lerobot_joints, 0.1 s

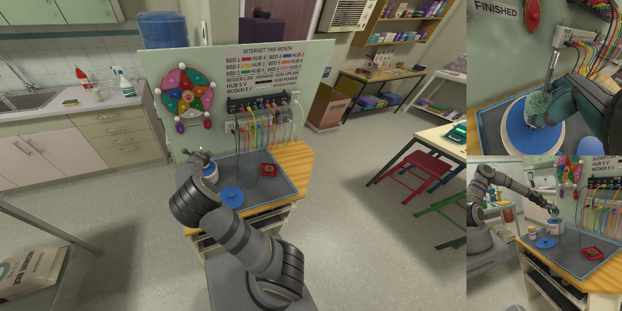R joints -53 49 -47 93 -8 16 106, 630 104 160, 45 27 -85, 51 -86 0, 32, tips 13 8 104, 13 69 106, 6 37 53. Torso joints 569. Base. Head -18 44. Camera 18 134 765, 68 -22 -69, -31 -95 0
{"j1.pos": -52.9, "j2.pos": 49.2, "j3.pos": -46.8, "j4.pos": 93.1, "j5.pos": -8.1, "j6.pos": 16.0, "j7.pos": 105.8, "grip.pos": 40, "thumb_x.pos": 12.6, "thumb_y.pos": 8.2, "thumb_z.pos": 104.4, "index_x.pos": 12.7, "index_y.pos": 68.5, "index_z.pos": 105.5, "middle_x.pos": 5.7, "middle_y.pos": 37.0, "middle_z.pos": 53.4, "t1.pos": 568.9, "forward.pos": 0.0, "left.pos": 0.0, "turn_left.pos": 0.0, "pan.pos": -18.0, "tilt.pos": 44.0}

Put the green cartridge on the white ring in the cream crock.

{"j1.pos": -52.9, "j2.pos": 51.0, "j3.pos": -46.7, "j4.pos": 93.2, "j5.pos": -7.5, "j6.pos": 14.6, "j7.pos": 106.6, "grip.pos": 21, "thumb_x.pos": 13.1, "thumb_y.pos": 14.2, "thumb_z.pos": 104.4, "index_x.pos": 13.2, "index_y.pos": 62.6, "index_z.pos": 105.0, "middle_x.pos": 5.7, "middle_y.pos": 38.0, "middle_z.pos": 52.9, "t1.pos": 568.9, "forward.pos": 0.0, "left.pos": 0.1, "turn_left.pos": 0.0, "pan.pos": -17.9, "tilt.pos": 44.0}
